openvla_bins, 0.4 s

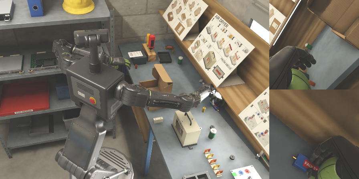R 571 100 1780, 2 72 69, 94 -26 24, 12, tips 15 35 123, 21 62 125, 4 61 125, -13 61 122, -28 63 110. L -80 -151 1874, 30 46 84, -93 32 15, 65, tips 15 -7 124, 21 -87 125, 4 -87 125, -13 -87 122, -27 -89 109. Base. Camera 2121, 4 -74 -67

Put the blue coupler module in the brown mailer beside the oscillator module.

128 128 128 128 128 128 0 129 135 126 128 124 127 128 126 127 128 128 128 128 128 127 128 128 128 128 128 128 174 128 128 128 128 128 128 128 128 128 128 128 128 128 128 128 128 128 128
